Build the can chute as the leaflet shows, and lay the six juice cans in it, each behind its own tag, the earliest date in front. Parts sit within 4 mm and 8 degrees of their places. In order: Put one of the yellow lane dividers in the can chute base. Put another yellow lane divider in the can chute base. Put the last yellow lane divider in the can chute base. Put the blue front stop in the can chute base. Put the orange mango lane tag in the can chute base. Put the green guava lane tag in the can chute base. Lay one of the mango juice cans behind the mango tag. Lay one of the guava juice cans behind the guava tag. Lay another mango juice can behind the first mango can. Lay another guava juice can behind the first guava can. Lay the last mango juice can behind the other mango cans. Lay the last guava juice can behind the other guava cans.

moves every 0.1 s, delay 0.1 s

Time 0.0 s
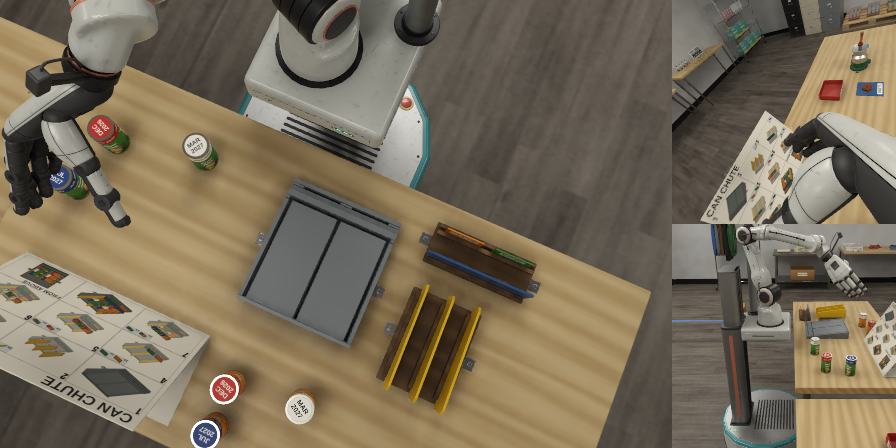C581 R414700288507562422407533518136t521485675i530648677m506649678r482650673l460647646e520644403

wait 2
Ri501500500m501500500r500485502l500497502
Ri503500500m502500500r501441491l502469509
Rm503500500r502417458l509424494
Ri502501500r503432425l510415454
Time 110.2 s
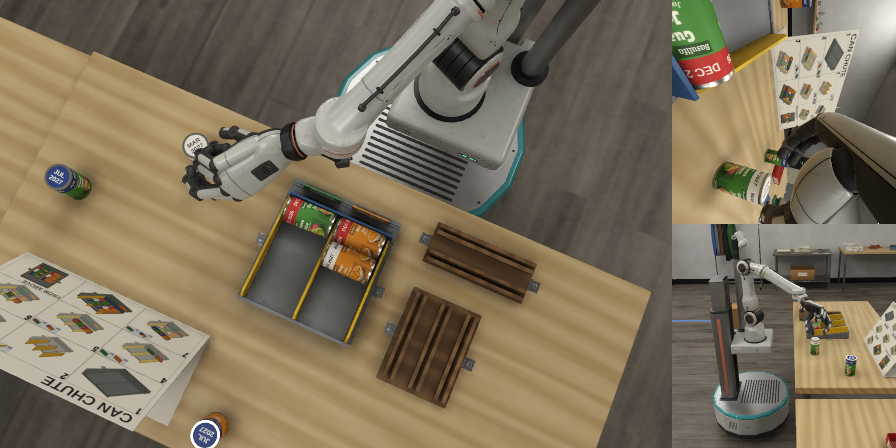C581 R444775329429554546445500416075t521518677i534614679m509614678r486557594l469556585e578700393

hold
hold
hold
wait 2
R500500501
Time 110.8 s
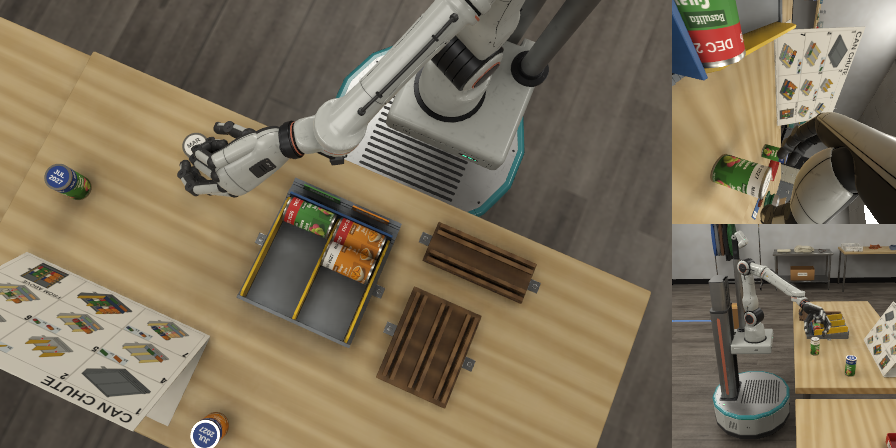C581 R442776331428550547445500416075t521518677i534614679m509614678r486557594l469556585e577700392

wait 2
R497507502t500502500i500497500m500497500
R493516504t500505500i500495500m500495500
R490528506t500505500i500495500m500495500
R490536506t500505500i500494500m500495500
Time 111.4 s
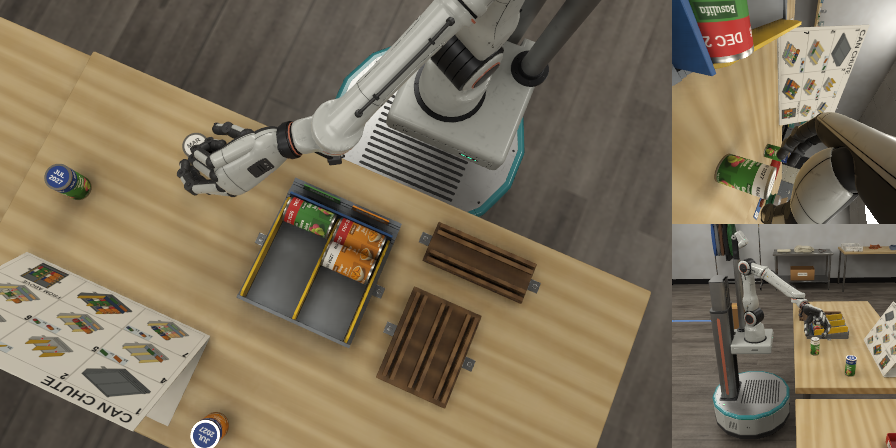C581 R441780332428550548445500417070t521520677i534612679m509612678r486557594l469556585e576700390

R492533505501500500500t500504500i500493500m500495500
R495522503t500504500i500493500m500495500
R499510502500500501500t500504500i500493500m500495500
Rt500504500i500493500m500495500
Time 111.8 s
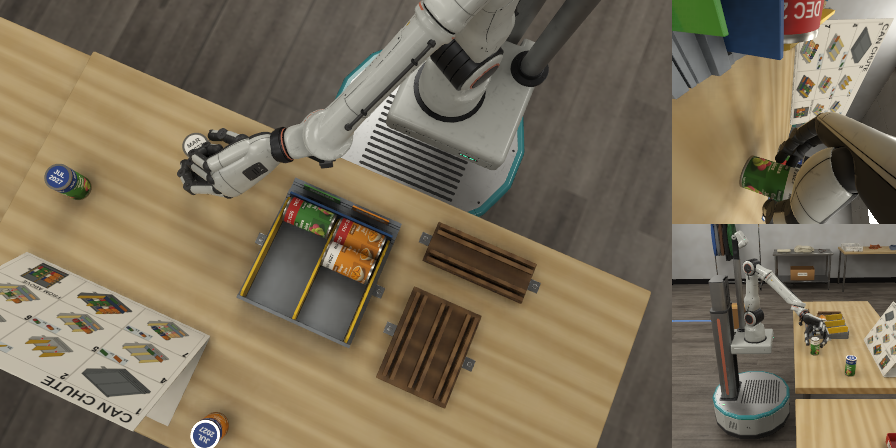C581 R437793334428550548445500417057t521526677i534603679m509605678r486557594l469556585e569700385

Rt500504500i500498499m500495500
Rt499500500m500495500
Rm500499500
Rt500509498i499493499m500497498r500501499l501500499
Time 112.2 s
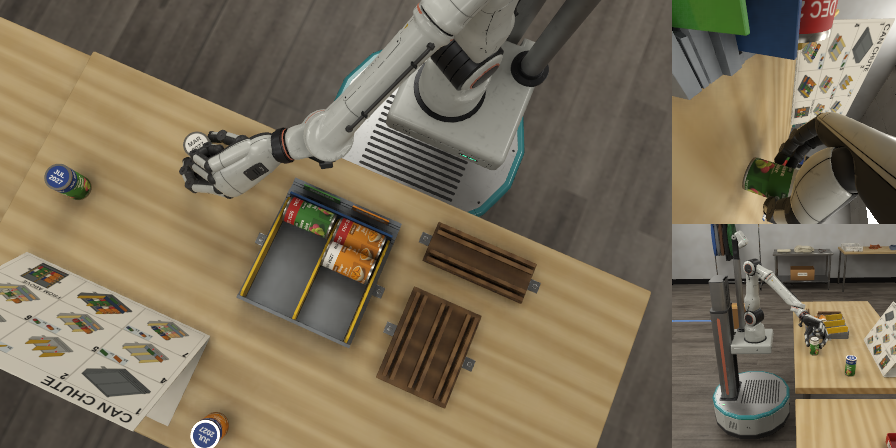C581 R437794334428549548445500417051t521528677i534600678m509599678r486557594l469556585e568700384

Rt501519496i499489498m500493497r500500496l501500496
Rt502525495i499487498m500490497r500500496
R500497500t502523495r500500496l501501496
R500494500m499490497r500500496l501501496
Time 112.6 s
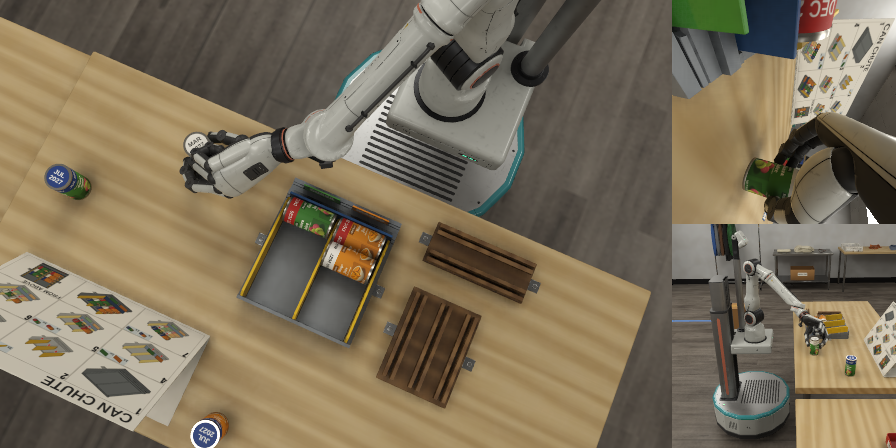C581 R437793334428549548445500417047t521530676i534598678m509599678r486557590l470556581e568700384

R501488499499500498500r500500496
R503482497498500496500i498487497r499501496l500501497
R507481492497499494500r499501496l500501497
R511483488495499492500
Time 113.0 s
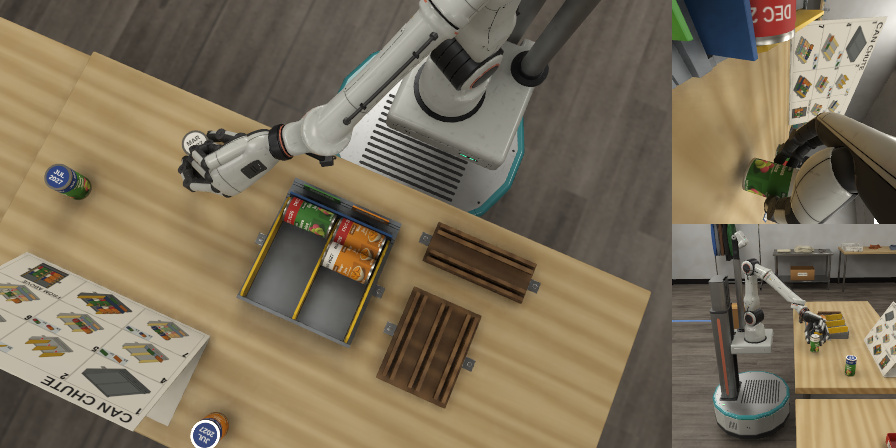C581 R438788333430553547445501417047t521530676i534598678m509599678r486557585l470558577e571700386

R512485486494499490500r500501497l500501497
R512487485494499490500
R512489486494499489500r500502498l500501498
R512489486494499489500
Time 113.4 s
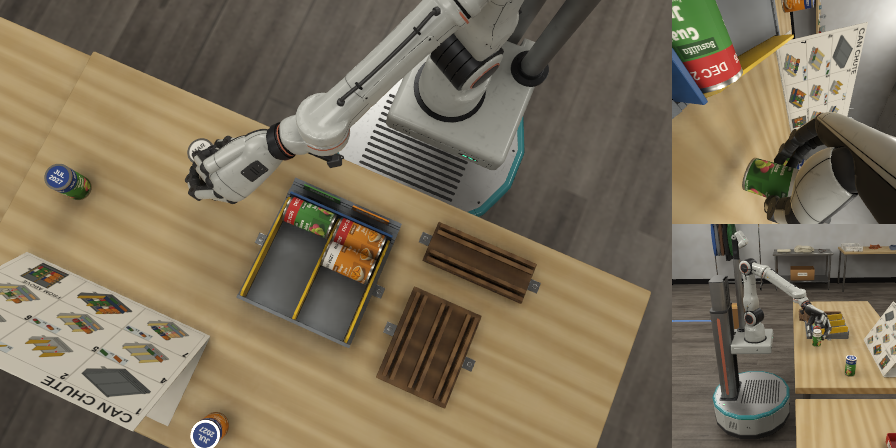C581 R444783327438566541446502416047t521530676i534598678m509599678r486558581l469559573e575700389

R511488485493499488500r499502498
R512489485492499487500
R513489484492499486500
R514489483492499485500
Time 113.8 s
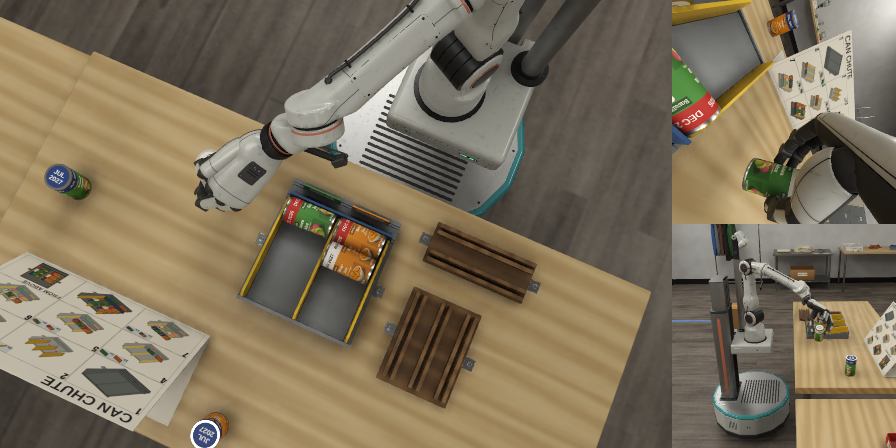C581 R449779320450580533448503414047t521530676i534598678m509599678r485560580l469559572e575700390

R514490482491498484500
R513490483490498483500
R514490482490499482500
R514490482490499482500
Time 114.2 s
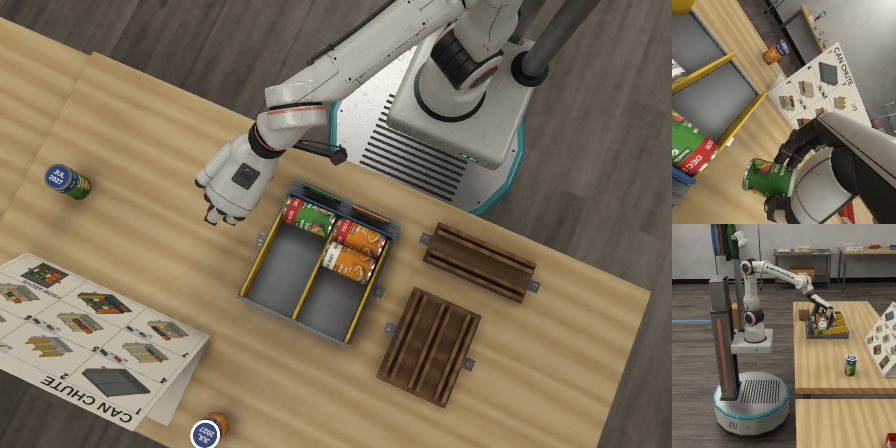C581 R457776311470593520451504413047t521530676i534598678m509599678r485560580l469559572e573700388

R514491482490499483500
R513492483491499483500
R514493482491498482500
R514494482490498483500
